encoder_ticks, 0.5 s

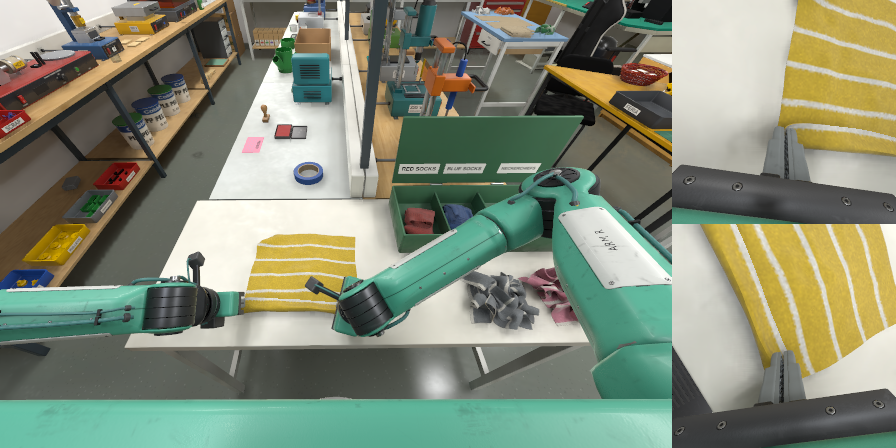R joints 80 21 -117 130 -146 77 45, 400 -12 29, 42 17 -89, 89 -25 37, 2. L joints 68 68 -108 140 28 -60 -90, 400 237 33, 43 -18 -89, -3 -98 18, 2. Torso joints 693. Base. Head 0 49. Camera 133 2 631, 66 0 -75, 0 -100 0
2959,2286,718,3525,389,2922,2562,2,2826,2824,822,3643,2367,1365,1022,2,693,0,0,2048,2047,2601

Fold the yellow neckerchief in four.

2967,2306,745,3525,434,2901,2562,4,2857,2827,830,3638,2440,1370,985,0,693,0,0,2048,2047,2601
